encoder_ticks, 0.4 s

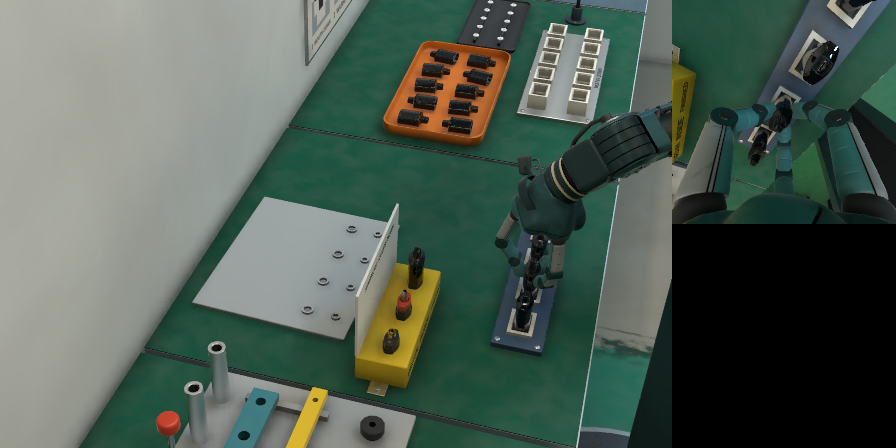R joints -101 -31 127 -36 -72 -123, 116 174 51, 5 2 -100, -67 -74 -5, 19, tips 0 -20 152, 14 8 151, -15 9 151. Torso joints 759. Base. Camera -737 895 979, 71 -34 -62, -43 -90 0
901,1698,3497,1644,1227,644,19,0,-20,152,14,8,151,-15,9,151,759,0,0,2048

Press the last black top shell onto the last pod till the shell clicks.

912,1700,3475,1646,1247,645,4,0,2,140,-5,-9,137,4,-9,138,759,0,0,2048
